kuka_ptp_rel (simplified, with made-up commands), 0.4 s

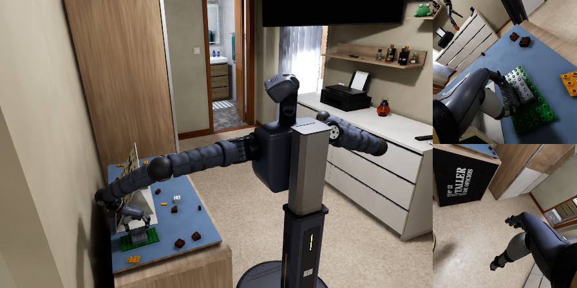R joints -21 66 29 133 77 -73 0, 388 -333 935, 0 0 -100, 86 50 0, 96, tips 15 -12 123, 21 106 124, 4 106 125, -13 107 122, -28 104 102. L joints 69 101 -110 56 141 -90 -148, 165 676 817, 0 0 -100, -2 100 0, 57, tips 15 -12 125, 24 -84 125, 6 -84 125, -10 -43 56, -22 -42 51. Torso joints 652. Base. Camera -967 677 1681, 87 -30 -40, -35 -94 -5

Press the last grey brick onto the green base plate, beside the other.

R: PTP_REL {A1 0.06, A2 0.08, A3 -0.08, A4 0.02, A5 -0.01, A6 0.03, A7 0.09}
L: PTP_REL {A1 -0.09, A2 0.05, A3 -0.48, A4 -0.07, A5 0.31, A6 0.19, A7 -0.43}
L: GRIP(42.5)
